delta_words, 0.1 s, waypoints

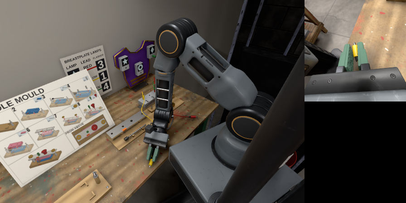R -14 595 373, -28 49 -83, -95 0 32, 13. Base. Camera 618, -1 63 78, 100 2 0

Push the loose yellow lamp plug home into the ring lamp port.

R right 2 down 3 near 1 ccw 1 tipright 1 close 12 B500500500
